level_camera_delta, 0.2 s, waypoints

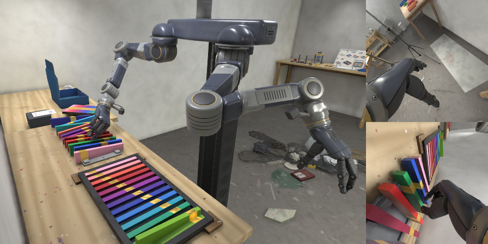R -379 453 906, -58 67 -46, 63 0 -78, 8, tips 14 31 124, 15 63 125, 6 44 74, -10 40 66, -21 39 59. L 391 372 535, -6 100 1, -60 -4 80, 96, tips 15 12 123, 21 -106 124, 4 -106 125, -13 -107 122, -28 -104 102. Base. Camera 1371, 1 38 92, 100 -3 0

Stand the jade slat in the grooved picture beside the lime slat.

R501500499t500500500i500500500m500500500r500500500l500500500 L500500500 B500500500
